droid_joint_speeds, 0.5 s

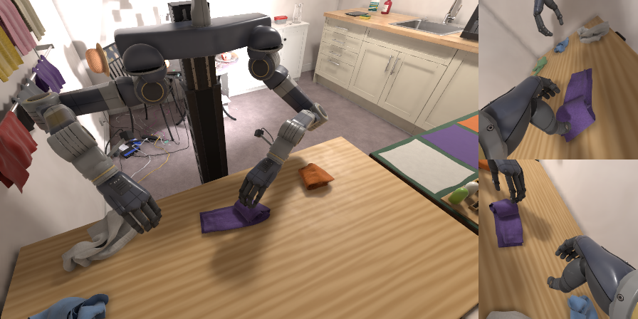R joints 89 86 -84 107 100 -62 -20, 428 -323 958, 0 0 -100, 81 58 0, 50, tips 15 14 124, 21 79 125, 4 80 125, -13 80 122, -28 82 109. L joints 45 47 -83 106 65 -58 -19, 426 -10 867, 9 -22 -97, -34 91 -24, 70, tips 15 -5 124, 21 -89 125, 4 -89 125, -12 -89 122, -28 -91 108. Torso joints 530. Base. Camera 840 -225 1449, -68 29 -67, 41 91 -3

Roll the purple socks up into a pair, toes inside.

[0.00, 0.00, 0.00, 0.00, 0.00, 0.00, 0.00, 0.47, 0.000, 0.000, 0.000, 0.000, 0.000, 0.000, 0.000, 0.000, 0.000, 0.000, 0.000, 0.000, 0.000, 0.000, 0.000, 0.00, -0.07, -0.06, -0.09, 0.10, 0.08, -0.26, 0.36, 0.000, -0.009, 0.000, 0.000, 0.010, 0.000, 0.000, 0.008, 0.000, 0.000, 0.007, 0.000, -0.001, 0.009, 0.002, 0.000, 0.000, 0.000, 0.000]
